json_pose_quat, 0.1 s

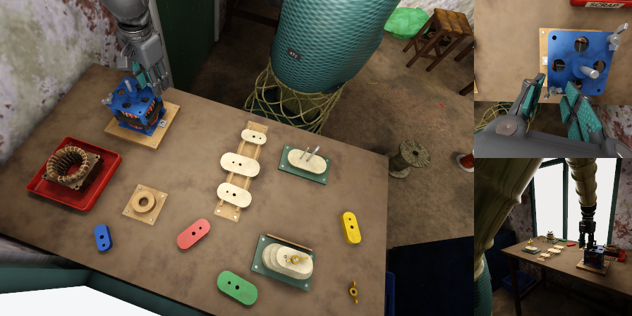R 714 -152 146, 0 0 -100, 15 -99 0, 40. Camera 938 293 642, -38 -23 -89, -66 75 9
{"arm": {"position": [0.714, -0.152, 0.146], "rotation": [0.001, 0.997, 0.073, -0.002], "gripper": 0.040}}

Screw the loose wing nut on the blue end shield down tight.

{"arm": {"rotation": [0.001, 0.968, 0.249, -0.002]}}
